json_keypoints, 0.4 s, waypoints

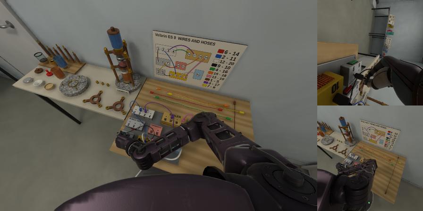R 317 136 85, 77 0 -64, 0 100 0, 0, tips 13 32 105, 13 48 106, 6 37 63, -8 34 55, -18 33 50. Base. Head -5 57. Camera 120 -7 646, 54 -4 -84, -8 -100 0
{"arm": {"points": [225.4, 135.8, 162.2, 317.5, 125.9, 85.3, 317.5, 145.9, 85.2], "thumb": [12.7, 31.8, 104.8], "index": [13.2, 47.9, 106.4], "middle": [5.5, 36.9, 62.5], "ring": [-8.0, 33.8, 55.0], "little": [-17.7, 32.9, 50.1]}, "base": [0.0, 0.0, 0.000], "head": [-0.084, 0.999]}

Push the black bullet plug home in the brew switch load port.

{"arm": {"points": [225.7, 135.9, 158.4, 317.8, 125.9, 81.6, 317.8, 145.9, 81.6], "thumb": [12.8, 40.7, 103.8], "index": [14.3, 39.0, 104.4], "middle": [5.5, 36.9, 62.7], "ring": [-8.1, 33.8, 55.1], "little": [-17.3, 32.9, 50.2]}, "base": [0.0, -0.2, 0.001], "head": [-0.086, 0.999]}
